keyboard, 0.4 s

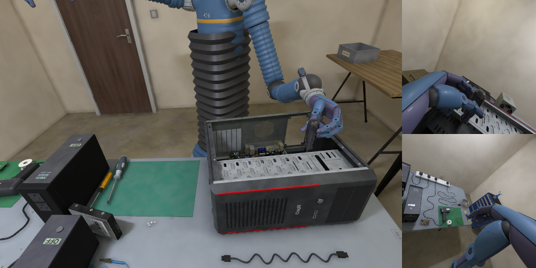R -558 -28 948, 0 100 0, -76 0 -65, 116, tips 15 -27 139, 23 111 142, 6 111 142, -11 112 137. L 292 361 525, -65 31 -69, -71 7 70, 28, tips 15 -19 146, 23 -63 142, 6 -62 141, -10 -36 58. Camera 598, -5 55 83, 100 9 0

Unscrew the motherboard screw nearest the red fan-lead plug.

R> a1 L> a2 f1 s1 q25 x15
